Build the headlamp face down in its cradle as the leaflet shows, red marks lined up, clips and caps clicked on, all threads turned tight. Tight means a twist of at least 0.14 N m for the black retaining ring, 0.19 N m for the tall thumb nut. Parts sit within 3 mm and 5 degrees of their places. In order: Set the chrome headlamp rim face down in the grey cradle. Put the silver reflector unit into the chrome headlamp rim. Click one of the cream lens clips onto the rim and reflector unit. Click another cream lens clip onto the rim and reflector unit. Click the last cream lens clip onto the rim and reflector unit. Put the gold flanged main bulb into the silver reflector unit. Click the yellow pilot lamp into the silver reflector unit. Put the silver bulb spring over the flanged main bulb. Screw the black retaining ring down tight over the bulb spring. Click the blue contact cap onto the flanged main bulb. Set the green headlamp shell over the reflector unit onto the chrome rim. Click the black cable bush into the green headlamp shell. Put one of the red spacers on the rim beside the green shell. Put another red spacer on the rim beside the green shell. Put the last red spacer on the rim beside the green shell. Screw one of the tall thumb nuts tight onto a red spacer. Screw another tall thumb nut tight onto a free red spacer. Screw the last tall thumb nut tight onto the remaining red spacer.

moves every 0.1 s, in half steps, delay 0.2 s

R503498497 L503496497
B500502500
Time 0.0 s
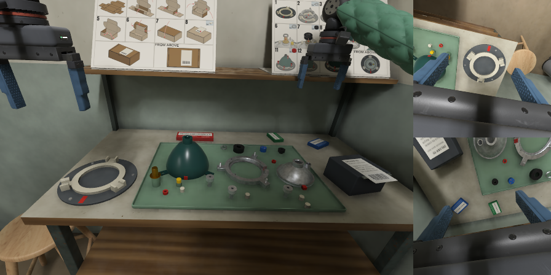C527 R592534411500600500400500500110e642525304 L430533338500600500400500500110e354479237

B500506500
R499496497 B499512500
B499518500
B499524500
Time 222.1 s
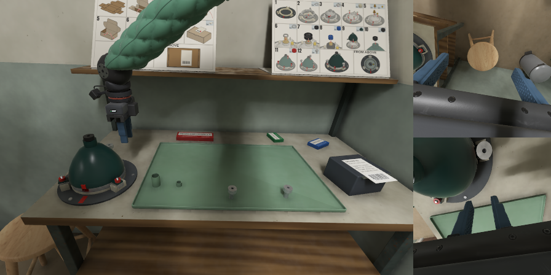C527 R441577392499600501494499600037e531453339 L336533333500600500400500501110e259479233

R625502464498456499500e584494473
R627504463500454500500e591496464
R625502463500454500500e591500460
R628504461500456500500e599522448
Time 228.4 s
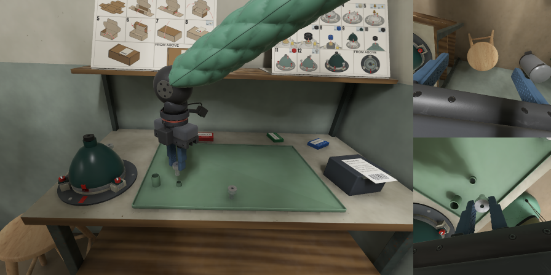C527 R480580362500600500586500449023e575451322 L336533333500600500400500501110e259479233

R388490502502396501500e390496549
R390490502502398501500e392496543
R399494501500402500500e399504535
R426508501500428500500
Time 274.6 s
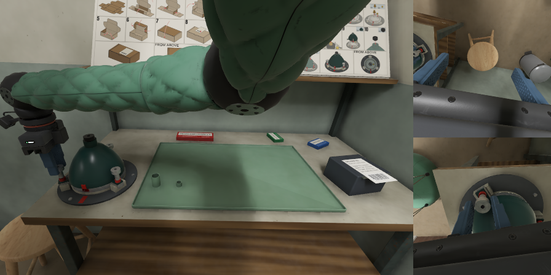C527 R399587363501600500471500596030e516511318 L336533333500600500400500501110e259480233

R503496499500384500500
R501496496500386500500e482462524
R501496496498384499500
R501494498498384499500e481464521
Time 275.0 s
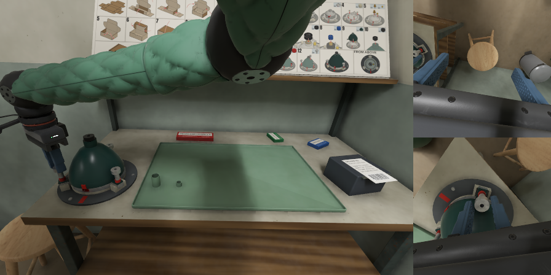C527 R399586363500600501409500542030e516501324 L336533333500600500400500501110e259480233

R503496499500382500500
R503496499500386500500e480468517
R503496499500386500500
R501496498498384499500e476468515
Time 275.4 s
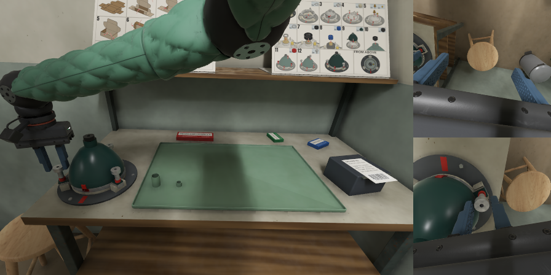C527 R399586363500600500408501460030e515493329 L336533333500600500400500501110e259480233

R501498496498382499500
R501494498500384500500e477472514
R501496496500384500500
R503496499500386500500e475474511
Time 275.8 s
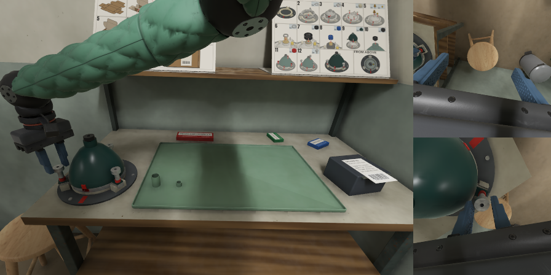C527 R399586363501600500469500405030e513485332 L336533333500600500400500501110e259480233

R503498497498384499500
R503494499500384500500
R501496496500384500500e477482507
R501496496500386500500
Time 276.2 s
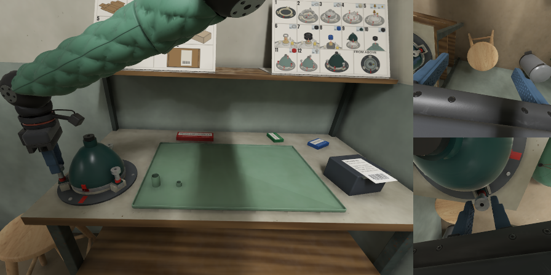C527 R399586363501600500550500414030e511479335 L336533333500600500400500501110e259479233

R503496499500384500500e477480507
R503498499498384499500
R501496498498384499500
R503496499500386500500e478490503
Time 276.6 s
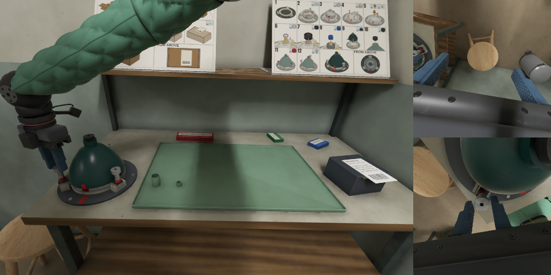C527 R399586363501600500598500480030e510473337 L336533333500600500400500501110e259480233

R503500497499388502500
R503504499499394502470e476494503
R503506497500428500500
hold
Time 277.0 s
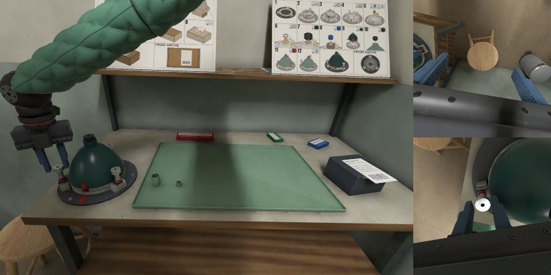C527 R399586363500600500581500558030e508469338 L336533333500600500400500501110e259479233

hold
R501498496500500500500
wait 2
R501498496500546500500
R501498496500594500500
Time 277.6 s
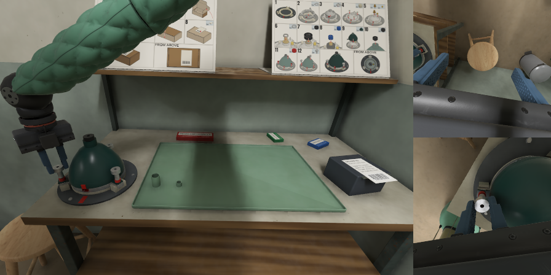C527 R399587363500600500566500575023e506468338 L336533333500600500400500501110e259480233

R503498499500616500500e494532492
R503498499500616500500
R503498499502616501500e494528492
R503498499502618501500
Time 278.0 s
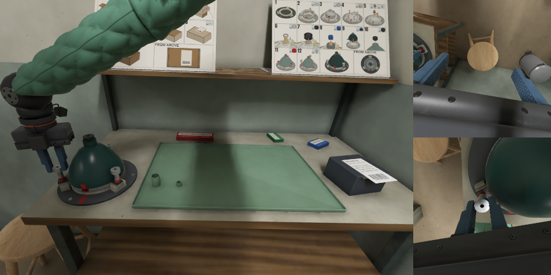C527 R399587363500600500598500521023e508471337 L336533333500600500400500501110e259480233

R503498499500616500500e497528491
R503498497500616500500
R503500497500616500500
R503500497500616500500e493534489
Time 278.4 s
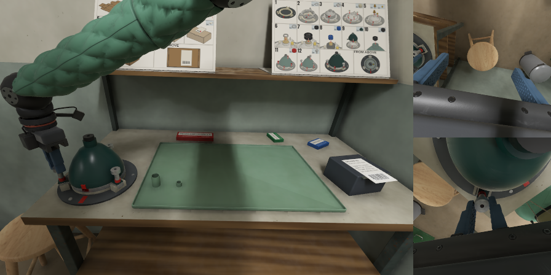C527 R399587363500600500580500440023e510475336 L336533333500600500400500501110e259479233

R503500499500616500500
R503500499500616500500
R503500499500614500500e494536486
R503500497500618500500
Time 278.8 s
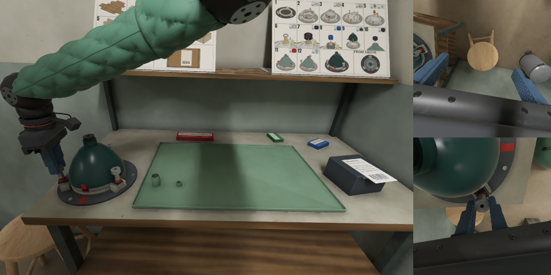C527 R399587363501600500509500400023e512481334 L336533333500600500400500501110e259480233

R503500497500616500500
R501500496502616501500e495538484
R501500496502616501500
R501500496500616500500e491540482
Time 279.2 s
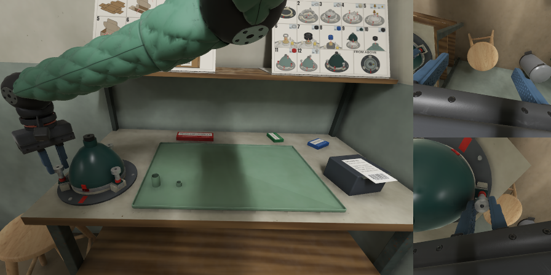C527 R399587363501600500432500427023e514488331 L336533333500600500400500501110e259479233

R501500496500614500500
R501500496500616500500e490542480
R501500496500616500500
R501500496500616500500e489544475
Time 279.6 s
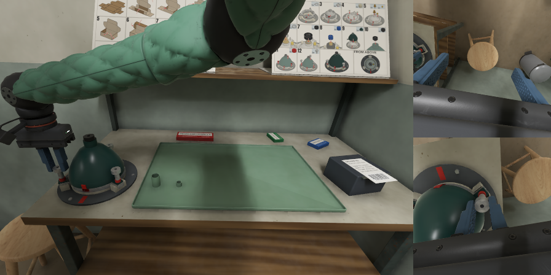C527 R399587363501600500400501503023e515495328 L336533333500600500400500501110e259480233

R501500496502616501500
R501500496502618501500e486546472
R501500496499618502500
R501500496499610502510e483544474
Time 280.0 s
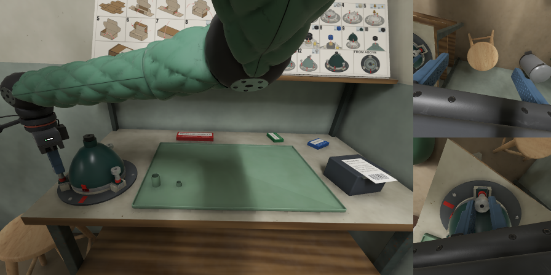C527 R399587363501600500435500576023e516503323 L336533333500600500400500501110e259479233

R501500496500570500507
R501500498500526500500
R500496500
R503496499502492501500
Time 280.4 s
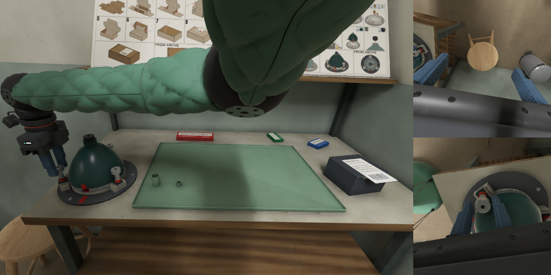C527 R399588363501600500492500600030e516511318 L336533333500600500400500501110e259480233

R503492499500454500500
R503486499499412502500e490462526
R501488498499390502500e490452532
R503494497500386500500e486456529
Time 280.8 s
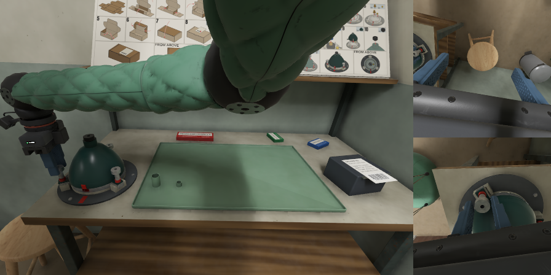C527 R399587363501600500470500595030e516510319 L336533333500600500400500501110e259480233

R501496496500384500500
R501494498500384500500e482462524
R501496498498386499500
R503496499498384499500e481462521
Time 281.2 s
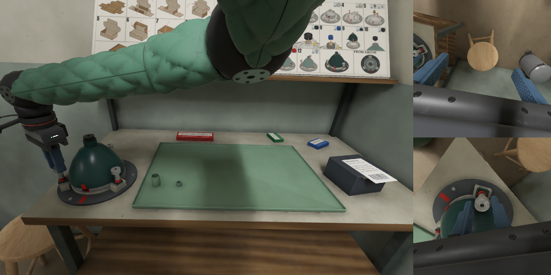C527 R399586363500600500409500542030e516501325 L336533333500600500400500501110e259480233

R503496499500384500500
R503496499499384502500e479466519
R501496496498386499500
R503496499500386500500
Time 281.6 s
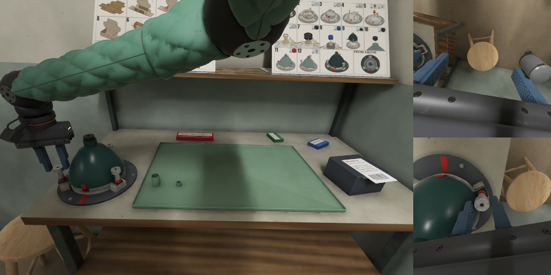C527 R399586363501600500408501460030e515492329 L336533333500600500400500501110e259480233

R501496496500384500500e477474514
R503496499500384500500
R501494498500386500500e475472513
R501496498498384499500
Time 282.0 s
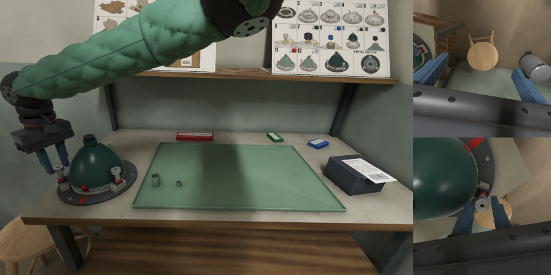C527 R399586363501600500468501405030e514485332 L336533333500600500400500501110e259480233

R501496498498384499500e474478509
R503498497500384500500
R503496497500384500500e479480508
R501498496500384500500
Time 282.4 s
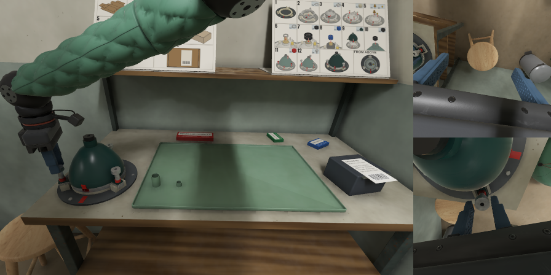C527 R399586363501600500549499413030e511479335 L336533333500600500400500501110e259480233

R500494500500386500500e477484505
R503496497500386500500
R503496499500382500500e477484505
R503498497498382499500
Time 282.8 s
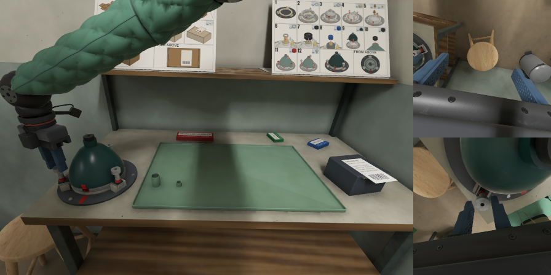C527 R399586363501600500598499478030e509474337 L336533333500600500400500501110e259480233

R501500498498384499500e479492501
R503506499499392502470
R503504499499430502500
R503498497500476500500e484504499
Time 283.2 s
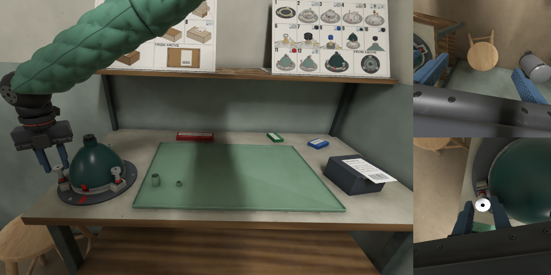C527 R399587363501600500581499559030e507470338 L336533333500600500400500501110e259480233

hold
hold
hold
R501498498500546500500
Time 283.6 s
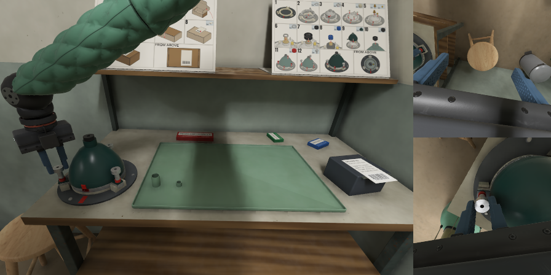C527 R399587363500600500567500574023e507468338 L336533333500600500400500501110e259479233

R501498498500594500500e489524494
R501498498502616501500
R501498498502614501500
R503498497500616500500e497532491
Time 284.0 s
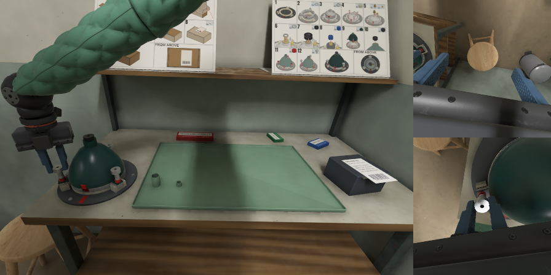C527 R399587363500600500592500539023e507470338 L336533333500600500400500501110e259480233

R503498497500616500500
R503498497500614500500e497530491
R503498497500616500500
R501498496500614500500e493532489
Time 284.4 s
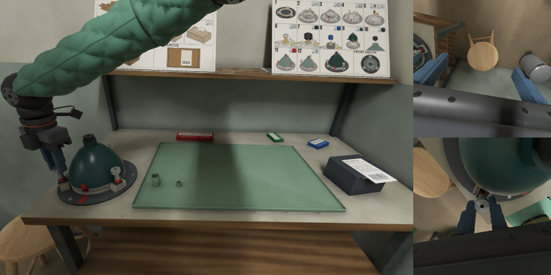C527 R399587363500600500590500457023e509474336 L336533333500600500400500501110e259479233

R501498496500616500500
R501498498500618500500e494534487
R501498496500616500500
R503498499500616500500
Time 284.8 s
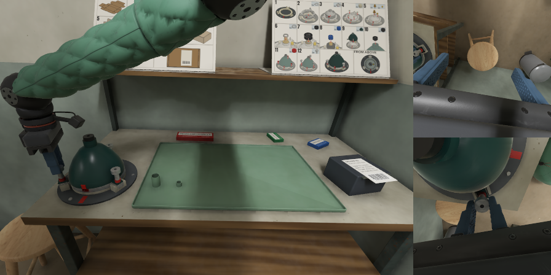C527 R399587363500600500529500404023e511479334 L336533333500600500400500501110e259479233

R503498497502616501500e496538486
R503498499502614501500
R501498496500618500500e492536485
R501498496500616500500
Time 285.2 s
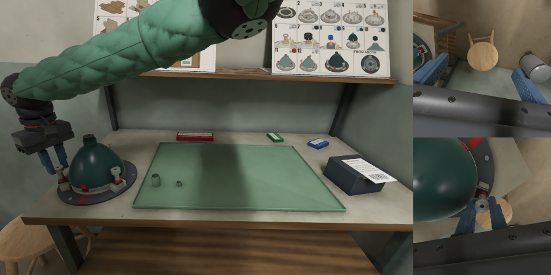C527 R399587363501600500448500415023e513486332 L336533333500600500400500501110e259479233

R501500496502614501500e491540482
R501500498502616501500
R501500498500616500500e488542479
R501500496500618500500
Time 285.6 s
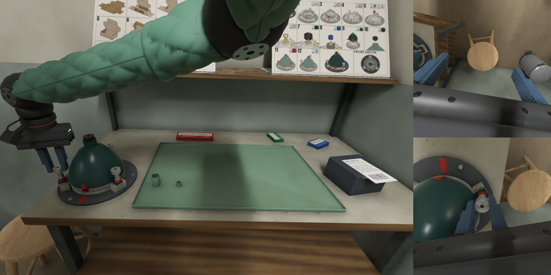C527 R399587363501600500402501482023e515493329 L336533333500600500400500501110e259480233

R501500496502618501500e491542476
R503500497502616501500
R503500499499614502500e487544475
R501500498499616502500
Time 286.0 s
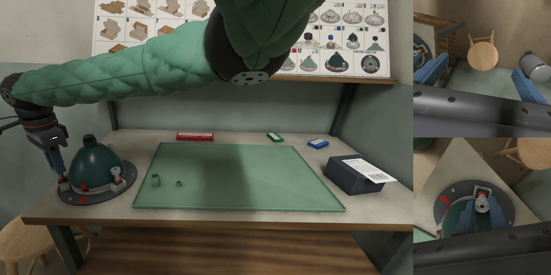C527 R399587363501600500421501562023e516501324 L336533333500600500400500501110e259480233

R501500498502608501510e483544474
R501500496502570501507
R501500496500526500500
hold
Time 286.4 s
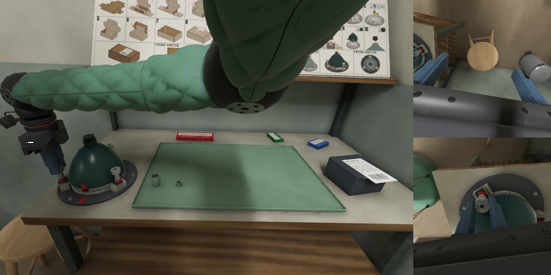C527 R399587363501600500488500599023e516510319 L336533333500600500400500501110e259480233

R503496499500492500500
R503490499499452502500
R503486499499410502500e491460527
R503488499500388500500e490450532
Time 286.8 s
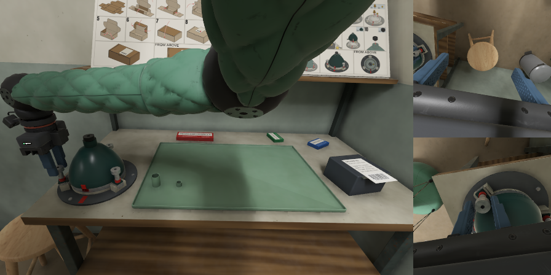C527 R399588363501600500488500599030e516512318 L336533333500600500400500501110e259480233

R503494499500386500500e486454529
R501496498500384500500
R501494498500386500500e482462524
R501496496498386499500
